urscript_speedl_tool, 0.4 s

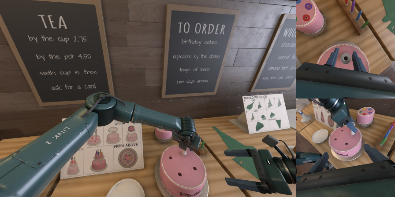R 299 374 234, -68 58 45, 55 1 83, 110. L 195 428 370, 26 89 38, 80 2 -60, 42. Base. Camera 575, 0 40 92, 100 0 0

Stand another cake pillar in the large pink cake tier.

speedl(in_tool([0.000, 0.000, 0.000, 0.00, 0.00, 0.00]), a=5) # right
rq_move(0) # right
speedl(in_tool([0.002, -0.012, -0.112, 0.00, 0.00, 0.00]), a=5) # left
rq_move(159) # left
set_base([0.000, 0.000, 0.000])
